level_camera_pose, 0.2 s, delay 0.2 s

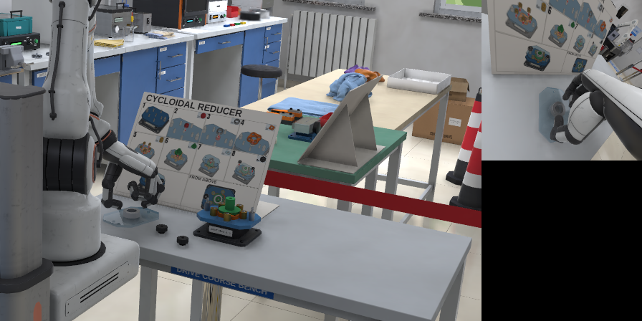R -224 691 1917, 0 100 0, 93 0 36, 27, tips 24 32 155, 23 101 156, 9 62 105, -14 57 94, -30 55 85. Base. Camera 1565, 2 27 96, 100 -7 0
R444673729500600500593500536027t500500500i500500500m500500500r500500500l500500500 B500500500

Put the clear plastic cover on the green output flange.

R444676729500600500593500537027t499500500r500500499
